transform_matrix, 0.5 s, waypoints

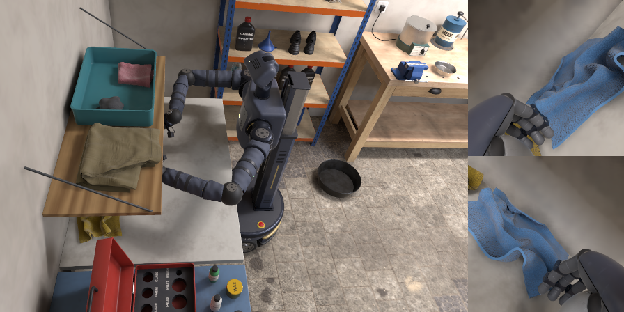R 613 85 848, 28 3 -96, 95 11 28, 32, tips 15 23 124, 21 70 125, 4 70 125, -13 71 122, -28 73 109. L 660 321 849, 27 -12 -96, -88 38 -30, 32, tips 15 -23 124, 21 -70 125, 4 -70 125, -12 -71 122, -27 -73 109. Base. Camera 464 1384 2204, -16 -66 -73, -99 10 13
right matrix: -0.114 0.953 0.279 0.613 0.993 0.110 0.032 0.085 0.000 0.281 -0.960 0.848; gripper: 0.032; thumb: 0.015 0.023 0.124; index: 0.021 0.070 0.125; middle: 0.004 0.070 0.125; ring: -0.013 0.071 0.122; little: -0.028 0.073 0.109
left matrix: -0.400 -0.875 0.272 0.660 -0.916 0.383 -0.116 0.321 -0.002 -0.295 -0.955 0.849; gripper: 0.032; thumb: 0.015 -0.023 0.124; index: 0.021 -0.070 0.125; middle: 0.004 -0.070 0.125; ring: -0.012 -0.071 0.122; little: -0.027 -0.073 0.109
base: 0.000 0.000 0.000

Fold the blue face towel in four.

right matrix: -0.108 0.954 0.279 0.626 0.994 0.103 0.031 0.086 0.000 0.281 -0.960 0.846; middle: 0.004 0.071 0.125
left matrix: -0.415 -0.871 0.264 0.672 -0.910 0.400 -0.110 0.320 -0.009 -0.286 -0.958 0.846; thumb: 0.015 -0.023 0.125; middle: 0.004 -0.071 0.126
